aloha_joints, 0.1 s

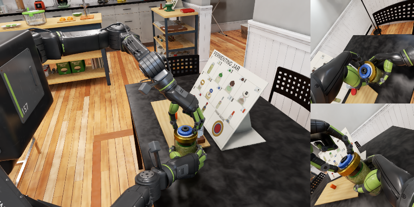R joints 41 34 -79 92 133 18 1, 519 19 90, 18 95 -27, 98 -18 0, 69, tips 15 5 125, 21 89 126, 4 90 126, -13 91 122, -28 87 109. L joints 87 29 -95 102 56 -60 55, 518 22 178, 0 0 -100, -88 47 0, 47, tips 16 -16 124, 23 -78 125, 6 -78 125, -10 -43 56, -22 -42 51. Torso joints 395. Base. Camera 390 -559 610, 6 87 -50, 99 -10 -7
[1.516, 0.511, -1.660, 1.781, 0.978, -1.043, 0.953, 0.49, 0.016, -0.016, 0.124, 0.023, -0.078, 0.125, 0.006, -0.078, 0.125, -0.010, -0.043, 0.056, -0.022, -0.042, 0.051, 0.723, 0.597, -1.375, 1.604, 2.313, 0.309, 0.025, 0.72, 0.015, 0.005, 0.125, 0.021, 0.089, 0.126, 0.004, 0.090, 0.126, -0.013, 0.091, 0.122, -0.028, 0.087, 0.109, 0.395, 0.000, 0.000, 0.000]

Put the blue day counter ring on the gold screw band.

[1.546, 0.520, -1.640, 1.784, 1.030, -1.054, 0.909, 0.59, 0.016, -0.012, 0.124, 0.023, -0.083, 0.125, 0.006, -0.082, 0.125, -0.010, -0.042, 0.060, -0.022, -0.041, 0.054, 0.723, 0.598, -1.374, 1.604, 2.312, 0.308, 0.026, 0.57, 0.014, 0.033, 0.122, 0.020, 0.076, 0.126, 0.004, 0.081, 0.124, -0.013, 0.087, 0.122, -0.028, 0.088, 0.109, 0.395, 0.000, 0.000, 0.000]
